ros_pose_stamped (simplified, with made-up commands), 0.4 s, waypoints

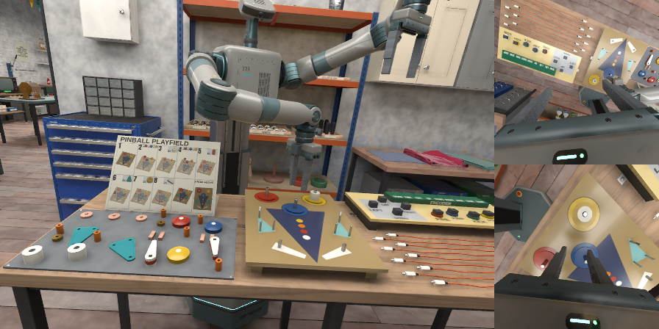R 488 6 117, 1 1 -100, 100 6 1, 51. L 632 231 533, 0 0 -100, 0 -100 0, 128. Base. Camera 1130 -598 452, -82 48 -30, 48 87 7
right_pose: {position: {x: 0.4880, y: 0.0064, z: 0.1171}, orientation: {x: 0.685, y: 0.729, z: 0.004, w: 0.000}}
right_gripper: {position: 0.0508}
left_pose: {position: {x: 0.6318, y: 0.2311, z: 0.5326}, orientation: {x: 1.000, y: 0.000, z: -0.001, w: 0.000}}
left_gripper: {position: 0.1280}
base: {forward: 0.0000, left: 0.0000, turn_left: 0.000}

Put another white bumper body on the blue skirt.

right_pose: {position: {x: 0.4817, y: -0.1650, z: 0.1170}, orientation: {x: 0.697, y: 0.717, z: 0.001, w: 0.002}}
left_pose: {position: {x: 0.6316, y: 0.2310, z: 0.5327}, orientation: {x: 1.000, y: 0.000, z: -0.001, w: 0.000}}
base: {forward: -0.0001, left: -0.0001, turn_left: 0.000}
